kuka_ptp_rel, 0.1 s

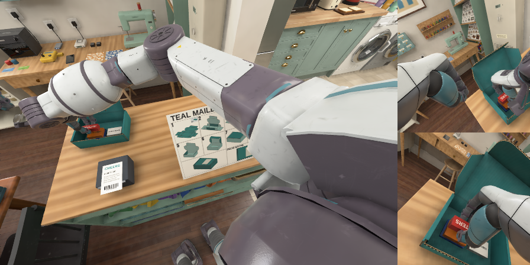R joints 92 5 -104 78 50 -82 106, 747 150 78, -1 0 -100, 91 -41 -1, 22, tips 21 35 153, 30 78 154, 6 79 154. L joints 66 50 -40 85 87 -67 -14, 785 296 281, 3 -24 -97, -78 61 -17, 0, tips 15 -53 152, 26 -62 154, 9 -56 79. Torso joints 559. Base. Head -36 56. Camera 100 -42 647, 45 -33 -83, -58 -81 0

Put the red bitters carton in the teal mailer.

R: PTP_REL {A1 -0.23, A2 -0.21, A3 -0.26, A4 -0.50, A5 -0.23, A6 0.40, A7 0.08}
R: GRIP(7.5)
L: PTP_REL {A1 0.16, A2 -0.02, A3 0.02, A4 0.02, A5 -0.03, A6 -0.06, A7 0.05}
